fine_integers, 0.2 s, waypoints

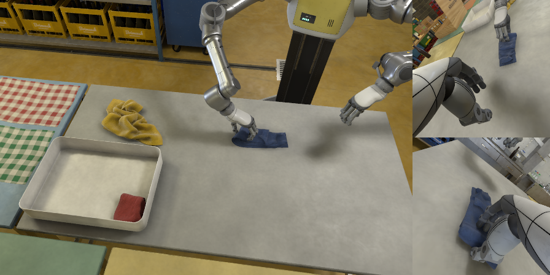R 692 -135 20, 0 11 -99, -8 99 11, 42, tips 13 20 134, 25 78 136, 6 78 135, -11 78 131. L 569 245 175, -1 -1 -100, -76 65 0, 44, tips 14 -21 134, 25 -81 135, 7 -81 135, -11 -82 131. Base. Camera 1540 46 1065, -57 -24 -79, -40 92 1
69196,-13469,1956,-1257,31306,1778,4218,1349,1964,13406,2468,7783,13574,649,7822,13493,-1128,7770,13144,56931,24507,17538,13100,-28441,23,4364,1369,-2088,13415,2513,-8068,13520,660,-8077,13525,-1104,-8155,13138,0,0,0

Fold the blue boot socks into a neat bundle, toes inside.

69104,-13174,1655,-1238,31324,1780,3318,1449,2464,13406,2468,7183,13474,649,7422,13493,-1128,7270,13144,56962,24497,17527,13099,-28439,8,4422,1318,-2024,13351,2493,-8110,13492,624,-8101,13483,-1103,-8159,13135,-2,20,1
